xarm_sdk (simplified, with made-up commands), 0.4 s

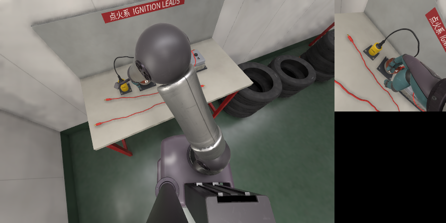R 493 330 203, 7 -11 -99, 86 52 0, 28, tips 15 25 124, 24 68 125, 7 68 125, -10 40 66, -22 39 60. Base. Camera 3 155 837, 43 -1 -90, -2 -100 0
arm.set_servo_cartesian([493.0, 329.7, 203.3, 180.0, 7.4, 121.0])
arm.set_gripper_position(251)
arm.move_thumb(14.5, 25.1, 124.0)
arm.move_index(23.9, 68.3, 125.1)
arm.move_middle(6.6, 68.4, 125.0)
arm.move_ring(-10.1, 40.4, 66.0)
arm.move_little(-21.5, 39.0, 59.5)
base.move(0.0, 0.0, 0.0)

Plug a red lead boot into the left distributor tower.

arm.set_servo_cartesian([488.4, 447.5, 154.2, 179.8, -5.5, 103.9])
arm.set_gripper_position(252)
arm.move_thumb(14.6, 24.4, 124.0)
arm.move_index(23.8, 68.8, 125.2)
arm.move_little(-21.4, 39.0, 59.8)
base.move(0.0, 0.2, 0.0)
